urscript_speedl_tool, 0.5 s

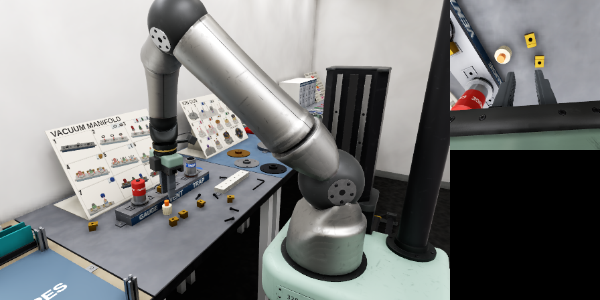R -172 395 814, -1 100 0, 66 1 -76, 28. Base. Camera 494, 0 31 95, 100 1 0

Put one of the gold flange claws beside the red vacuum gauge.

speedl(in_tool([-0.017, 0.051, 0.083, 0.00, 0.00, 0.12]), a=5)
rq_move(189)
set_base([0.000, 0.000, 0.000])
